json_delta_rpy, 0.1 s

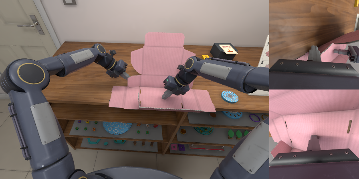R 491 -122 16, 0 41 -91, 2 -91 -41, 0. L 588 74 40, 6 -66 -75, -19 -75 64, 0. Base. Camera 51 6 548, 67 5 -74, 7 -100 0

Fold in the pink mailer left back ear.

{"right": {"position": {"x": 0.0, "y": 0.4, "z": 0.0}}, "left": {"position": {"x": -14.7, "y": -10.0, "z": 2.4}, "rotation": {"roll": 1.9, "pitch": -2.4, "yaw": 0.9}}}
